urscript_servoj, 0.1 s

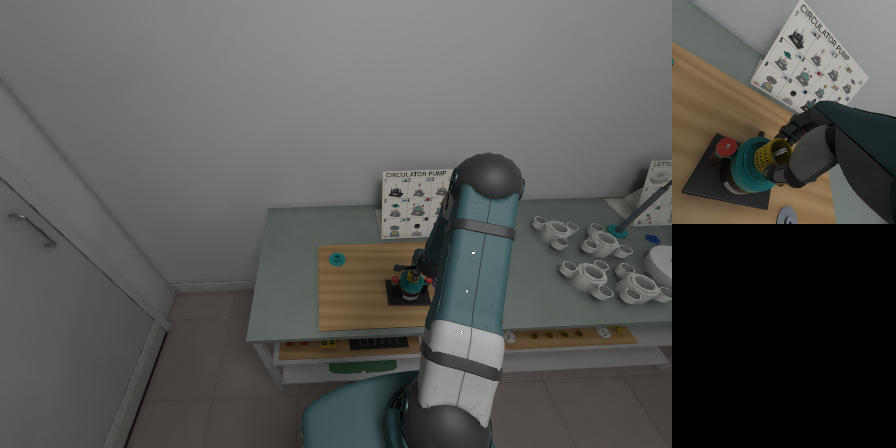R joints 27 49 121 -27 0, 505 -210 913, 0 0 -100, 89 -45 0, 34, tips 15 20 124, 24 69 126, 6 68 125. Torso joints 787. Camera 18 158 1739, 67 -12 -73, -18 -98 0
servoj([0.4716, 0.8597, 2.1093, -0.4709, -0.0041])
rq_move(165)
set_thumb([0.015, 0.020, 0.124])
set_index([0.024, 0.069, 0.126])
set_middle([0.006, 0.068, 0.125])
set_torso([0.787])

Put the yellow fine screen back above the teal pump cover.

servoj([0.4713, 0.8659, 2.1048, -0.4721, -0.0039])
rq_move(205)
set_thumb([0.016, 0.032, 0.122])
set_index([0.023, 0.062, 0.124])
set_middle([0.006, 0.065, 0.124])
